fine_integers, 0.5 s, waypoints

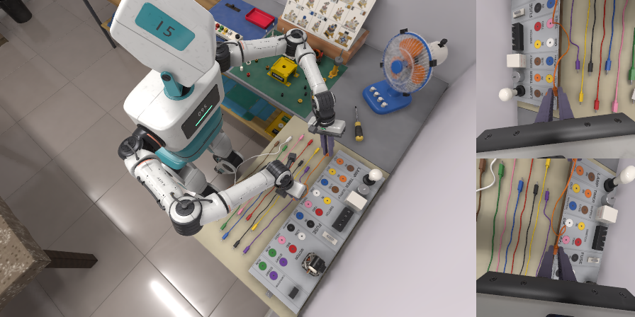R 557 -19 108, 30 15 -94, 95 -7 29, 12. L 587 222 106, 40 -17 -90, -92 -6 -39, 12. Base. Camera 564 -332 1096, -26 31 -91, 84 54 -6
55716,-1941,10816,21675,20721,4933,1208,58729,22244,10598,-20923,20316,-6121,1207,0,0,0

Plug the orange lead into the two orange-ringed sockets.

59386,10977,10498,20827,20200,11563,0,61562,24439,10092,-21225,18265,-12757,26,-4,-3,0
